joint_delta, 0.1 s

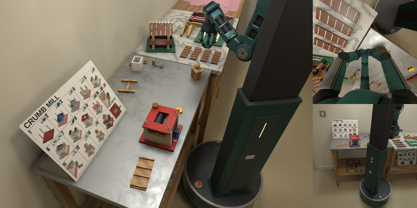R joints -35 0 124 -36 -100 -131, 364 124 1015, 0 0 -100, -89 46 0, 0, tips 0 -8 152, 7 4 153, -7 4 153. Torso joints 837. Base. Camera -795 554 1700, 72 -8 -69, -12 -99 0

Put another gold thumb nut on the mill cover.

R499500500499500500500t500503498i495497497m505497496 B500500441
